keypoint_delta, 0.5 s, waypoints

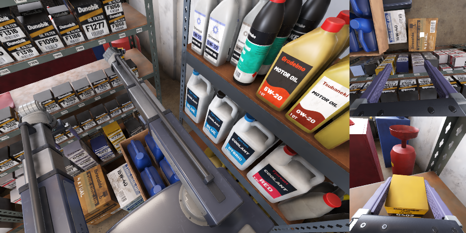R -354 559 917, -19 44 88, 98 0 21, 72. L -511 691 362, 0 100 0, -82 0 -57, 80. Camera 1547, 0 80 60, 100 0 0

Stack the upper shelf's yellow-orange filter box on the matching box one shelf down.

R503488490508483509485461512 L500500500
